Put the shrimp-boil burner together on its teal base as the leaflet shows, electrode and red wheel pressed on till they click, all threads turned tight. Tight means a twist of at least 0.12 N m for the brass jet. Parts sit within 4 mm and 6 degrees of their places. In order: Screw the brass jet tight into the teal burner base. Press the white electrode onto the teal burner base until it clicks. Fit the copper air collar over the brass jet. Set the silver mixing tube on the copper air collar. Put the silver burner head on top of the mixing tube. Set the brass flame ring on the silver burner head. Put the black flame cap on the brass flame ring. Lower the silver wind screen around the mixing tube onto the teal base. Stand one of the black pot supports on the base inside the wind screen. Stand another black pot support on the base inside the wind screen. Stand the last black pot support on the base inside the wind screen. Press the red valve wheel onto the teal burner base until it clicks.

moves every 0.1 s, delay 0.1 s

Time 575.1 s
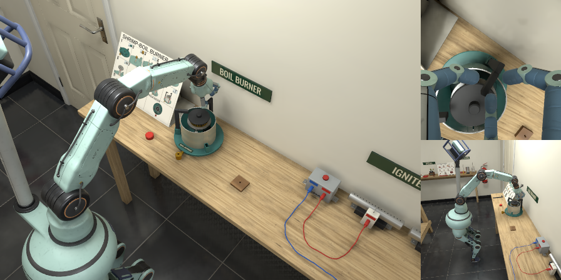C550 R494783548516594530582504443036t500474632i522513632m477513632e425703466

R445501495495501507500
R445502496495501507500
R444504499494502507500
R444506502494501506500
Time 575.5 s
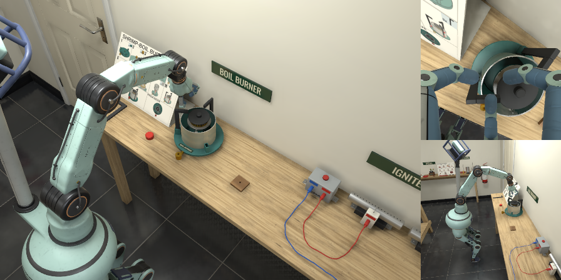C550 R470783545508597523580507441037t500474632i522513632m477513632e415697463

R444508505494501505500
R446509507495501505500
R447511509495500504500
R448513512494499504500
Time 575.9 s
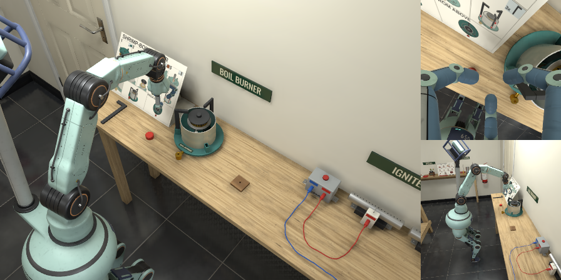C550 R446787547502599515579508439037t500474632i522513632m477513632e408695465

R447516515494499503500
R449517518495500503500
R451519520496500502500
R453520523496500501500
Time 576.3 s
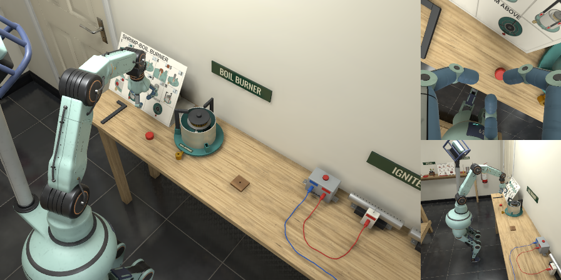C550 R423794553498600507579505439037t500474632i522513632m477513632e403699473

R456523527497500501500
R460525530498501500500
R463526532
R465527532499501499500
